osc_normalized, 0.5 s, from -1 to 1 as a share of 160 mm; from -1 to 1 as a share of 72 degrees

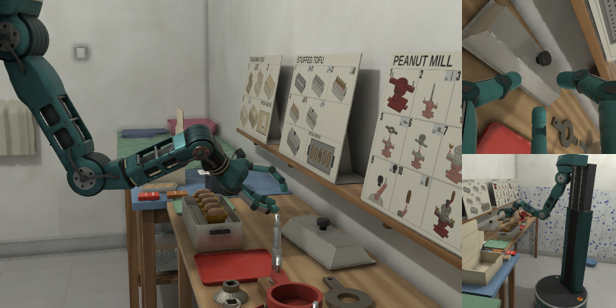R 480 -423 923, 56 -65 -51, -46 -76 47, 47, tips 0 -32 153, 28 16 152, -28 16 153. Base. Camera -483 -1101 1259, 75 64 -19, 65 -76 0

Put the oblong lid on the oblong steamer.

[0.279, -0.323, -0.147, -0.061, -0.080, -0.141, 0.35, 0.000, 0.000, 0.000, 0.000, 0.000, 0.000, 0.000, 0.000, 0.000, 0.000, 0.000, 0.000]
